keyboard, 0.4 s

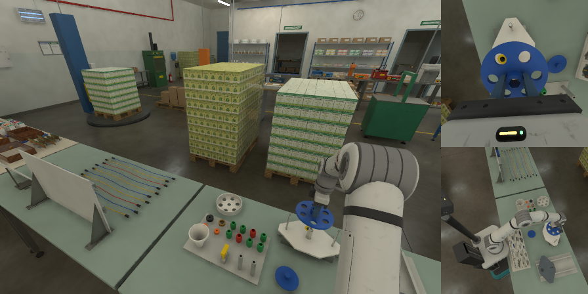R 406 622 571, -1 100 0, -44 0 -90, 36. Base. Camera 838, 0 48 88, 100 0 0

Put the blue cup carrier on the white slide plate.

> d5 f41 s4 x9
